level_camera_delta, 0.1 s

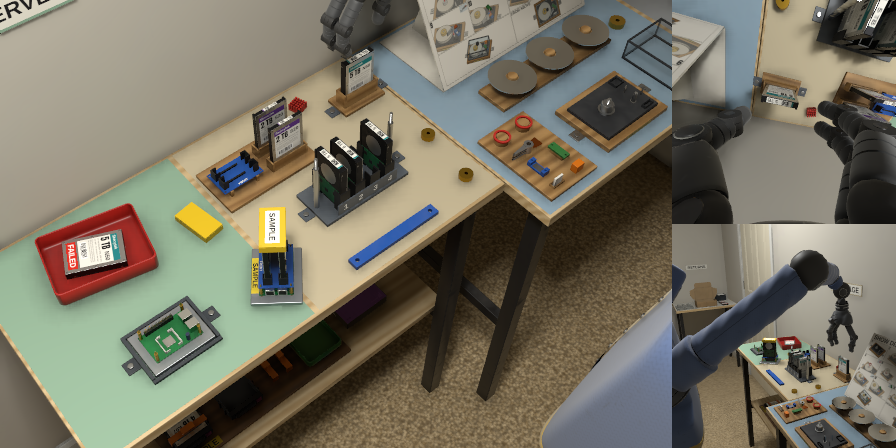R 44 993 1202, -8 100 3, -64 -3 -76, 87, tips 0 -55 177, 15 54 178, -15 54 178. Camera 1170, 0 79 61, 100 0 0

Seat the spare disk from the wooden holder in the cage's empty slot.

R499515506497518492501t500500500i500500500m500500500
